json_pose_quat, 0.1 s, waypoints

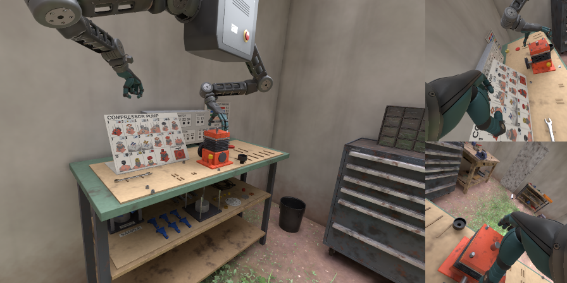R 104 -213 225, 2 1 -100, -97 25 -1, 96, tips 16 -20 118, 21 114 119, 4 115 120, -13 116 117. L 341 160 362, -1 0 -100, -26 97 0, 30, tips 15 -16 107, 16 -78 108, 6 -44 74, -10 -40 66. Base. Camera -484 791 425, 51 -83 -24, -84 -53 6
{"right": {"position": [0.104, -0.213, 0.225], "rotation": [0.009, -0.612, 0.791, -0.001], "gripper": 0.096, "thumb": [0.016, -0.020, 0.118], "index": [0.021, 0.114, 0.119], "middle": [0.004, 0.115, 0.120], "ring": [-0.013, 0.116, 0.117]}, "left": {"position": [0.341, 0.160, 0.362], "rotation": [0.003, 0.131, -0.991, 0.000], "gripper": 0.030, "thumb": [0.015, -0.016, 0.107], "index": [0.016, -0.078, 0.108], "middle": [0.006, -0.044, 0.074], "ring": [-0.010, -0.040, 0.066]}, "base": [0.000, 0.000, 0.000]}

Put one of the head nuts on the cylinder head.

{"right": {"position": [0.104, -0.213, 0.237], "rotation": [0.007, -0.611, 0.791, 0.000], "index": [0.021, 0.114, 0.120]}, "left": {"position": [0.341, 0.159, 0.362], "rotation": [0.003, 0.134, -0.991, -0.003], "gripper": 0.029, "middle": [0.006, -0.044, 0.073], "ring": [-0.010, -0.040, 0.065]}}
